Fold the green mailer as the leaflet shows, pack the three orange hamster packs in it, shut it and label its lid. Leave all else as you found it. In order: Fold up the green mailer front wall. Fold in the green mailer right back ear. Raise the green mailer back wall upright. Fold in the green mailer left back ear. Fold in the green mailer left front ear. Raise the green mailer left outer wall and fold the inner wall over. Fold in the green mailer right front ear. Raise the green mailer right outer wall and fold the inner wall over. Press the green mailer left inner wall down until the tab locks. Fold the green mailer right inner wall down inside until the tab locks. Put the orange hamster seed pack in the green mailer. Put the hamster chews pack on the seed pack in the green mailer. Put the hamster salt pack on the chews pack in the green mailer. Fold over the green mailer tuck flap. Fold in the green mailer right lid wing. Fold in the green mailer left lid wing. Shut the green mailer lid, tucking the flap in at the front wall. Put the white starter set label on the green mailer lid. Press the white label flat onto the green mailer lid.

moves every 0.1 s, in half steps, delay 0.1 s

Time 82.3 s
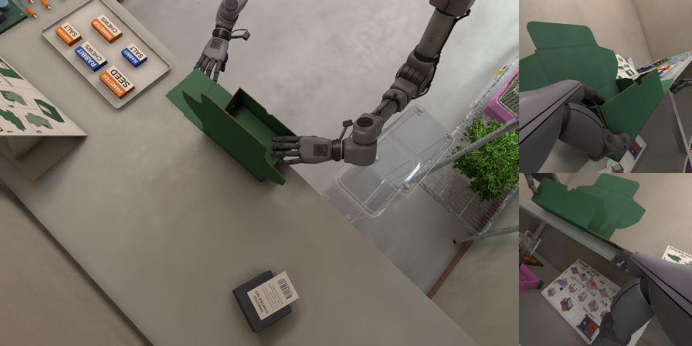C571 R500802430492577437475437426096t515462607i529632605m505633606r481632602l455625582e555747535 L555769359444580524583553517061t534476624i525400625m505400626r483388617l458390584e652749413

Lt501496500r501506502l500500499
Lt501493500
Lt501492500
R497494500500496500500t500501500i500498502m500498502r500499502l501498503 L503506500t500491499
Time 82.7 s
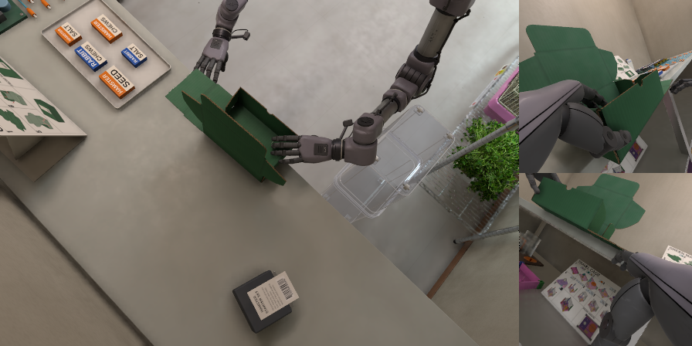C571 R500802430492577437475437426096t515462607i529632605m505633606r481632602l455625582e555747535 L555768359444579523583554516058t536473624i525400625m505400626r484392618l458391583e652749413

R485472506502484504500t500504502i499494505m500494505r501495505l501495506 L503510500t499491499
R474446511504472508500t500507506i499491508m500491508r501492507l502493509 L500514500t498495498r501506502
R468424509504468508500t500508508i499490509m500490509r501490508l502491509 L500516500t497502500r501507502
R470414503503468510500t500511508i499489508m500490508r501490508l502491509 L502518501t495509500l500501500
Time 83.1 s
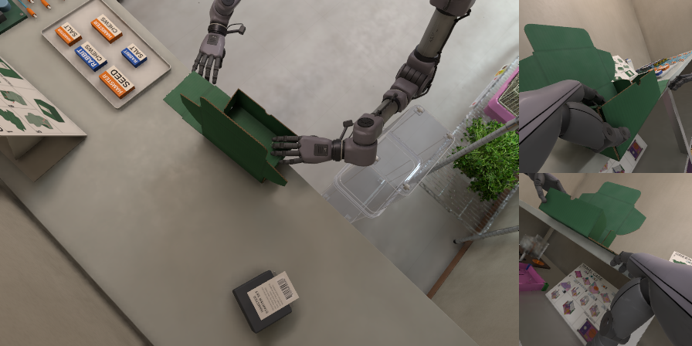C571 R497796431497578438485438423096t515466610i528626610m505627611r482628607l456620588e549745538 L555769359444579523583554515054t537469624i525400625m505400626r484391618l458390582e652749413

R474410488503468510500t500511506i499489508m500489508r501490508l502491508 Lt495509500
R476406475504466508500t500510505i499489507m500489507r501490507l502490507
R481414461504468505500i499489506m500489506r501490506l502490507 Lt503496500
R489420454503468502500t500504502i499489505m500489504r501491504l502491505 L503516502t506489499l500501501
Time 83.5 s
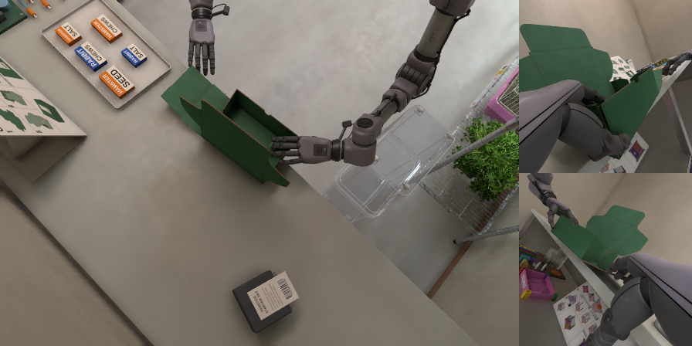C571 R492777429507580440508440420096t515479619i527613621m505614622r483612618l459608599e532741541 L555769359443579522582555515062t532477624i525400625m505400626r484391618l458389581e652749413

R497428453503468500500t500503501i499490503m500489502r501492501l502492505 Lt505492500l500501500
R505432454504466501500t500503501i499491501m500489500r501492500l502493504 Lt501498500r501506502l500501500
R510440450504468501500t500503501i499492500m500489500r501492499l501496502 Lt498502501l500501500
R513446445504468501500t500505502i499492500m500490500l501496502 Lt497503500l500501500
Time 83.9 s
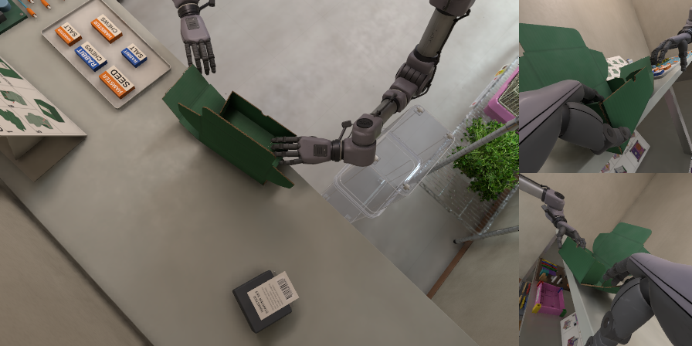C571 R491761419519582446529443423096t515485622i525599625m505599625r485597622l461597606e521741527 L555770358443579522582555516055t538470624i525400625m505400626r483390617l458389579e652749413

R517454443503468500500t500507502m500495500r500496500l501496502 Lt498502500l500501500
R516464445500470500500t500510502i499494500m500496500r500497500l501495502 Lt500501500r501508503l500501500
R511480466500482500500t500510501r500498500 Lr501508503
Rt500510500m500498500 Lr501507502l500502500
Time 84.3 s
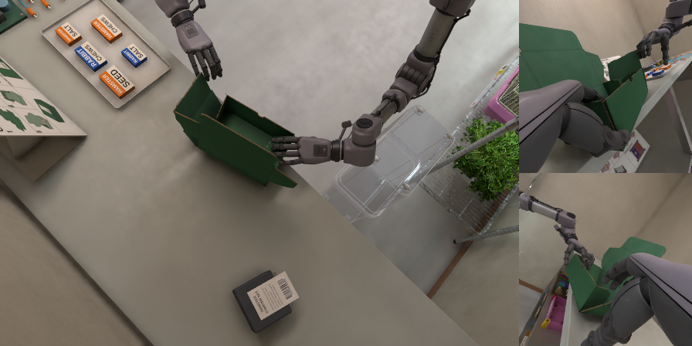C571 R495751407531583453546444431082t515493624i524590625m505590625r485589622l463590609e517742505 L555770358443579522582555516057t535472624i525400625m505400626r483389617l458389578e652749413

R502502504t500505500 Lr501506502
R500500503t500505500 L502502504500500500500r501506502
R502500501i500498500m500499500 Lr501506502l500502500
Rt500505500i500497500m500498500 Lt500499500r501505502l500501500
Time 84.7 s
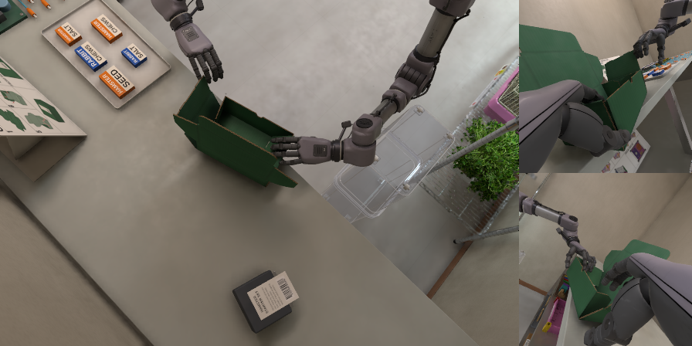C571 R495750406532583454548444432071t515502624i524588625m505588625r486587622l463588610e517742502 L555769358442579521581556515058t536473624i525400625m505400626r483390617l458391578e652749413

Lr501505501
Rt500504500 Lt499497499r501504501l500501500
R500500500500498500500t499499500i500502500m500501500 Lr501505501
R505498484498488499500 L502508501t499498499r501504502
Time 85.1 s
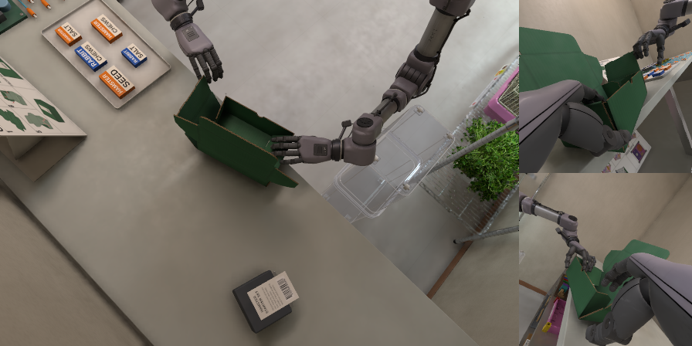C571 R495750406532583454548444432064t516507624i524585625m505587625r486587622l463588610e517742502 L555769359442579521581556515058t536473624i525400625m505400626r484392618l458391578e652749413

R510494463497476498500 L502514501t499498499r501505502l500501500
R518492449495472496500l500501499 L503518500t499497499r501505501l500502500
R526494445495474494500 L504522501t499496499r501505501l500502500
R531502451493482492500 Lt499496499r502506502l500502500
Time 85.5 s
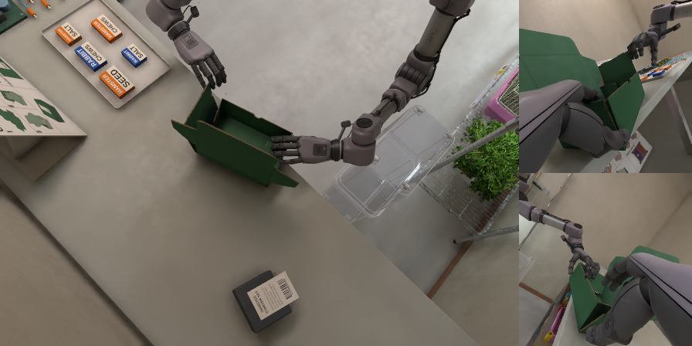C571 R498749399540581457556442441067t515506624i524587625m505588625r486588622l464587610e516740490 L554769358441578520581557514056t536471623i525400625m505400626r484392618l458391578e652749414

R536506455493488492500r500501500l499504499 L506520505
R542518457498494496500
R543528455503498502500l499505498
R537538460512500514500l499504498 Lt501505502m500502499
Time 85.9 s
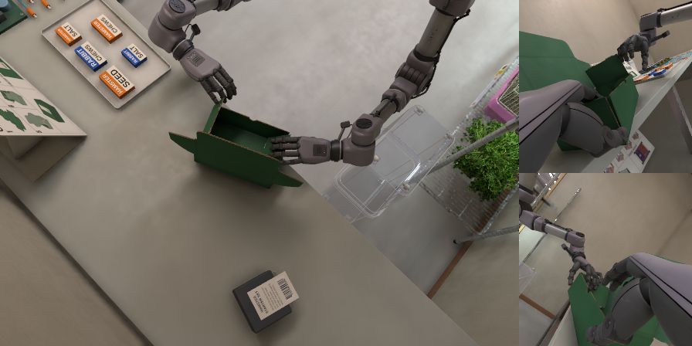C571 R505750389548577458559437449067t515506624i524587625m505588625r486588622l464587610e520738478 L554770358440578518580558514053t535468622i525400625m505399626r484391618l458391578e652749414

R524542471521500523500l499504498 Lt501505502i500501500m500503499
R514534481522500524500r500503500
R508518493514500515500 Li500503501m500504500r500505502
Rr500504500l499505498 Li500503501m500505500
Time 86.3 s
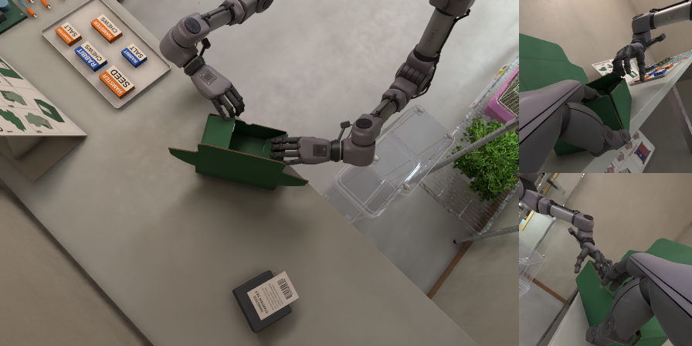C571 R510758382537587468566451443067t515506624i524587625m505588625r486586622l463588609e528737468 L554770358440578518580558514058t536472624i525400625m505400625r484393619l459392578e652749414

Rr500505500 Li500504501m500505501
R503502502500500500500 L502502504500500500500m500505502
Li500504501m500504502r500504501
Rr500503500 Li500502501m500502502r500504501
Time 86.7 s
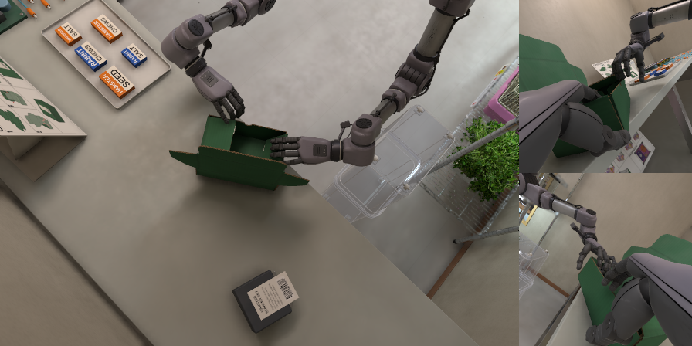C571 R510758382535588468567453443067t515506624i524587625m505588625r486588622l463590609e529737467 L554769358440578517580558514056t536472624i525402626m505402625r484395620l459393578e653749414

Li500498500m500500501r500503501
Rr500501500 L503504500i500495499m500498499r500504501
Li501494498m500496497
R500504500502500501500r500500499 Lr500504501
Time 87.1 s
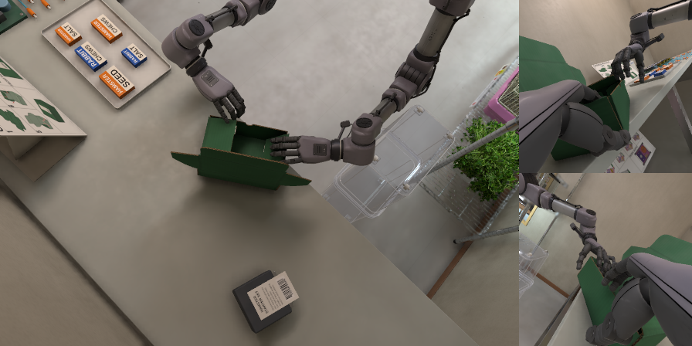C571 R510758382535588468567453443067t515505624i524587625m505588625r485590622l463591608e529737467 L554769358440578518580558514056t536472624i525401626m505402627r484397621l459393578e652749414

R501510498511500508500r500499499 L503508500i500499499m500499499
R504516495518500516500 L503512500i500502501m500501501r500505501
R507518490524502518500r500499500 L503516500i500503501
R509518492527500517500 L503518502
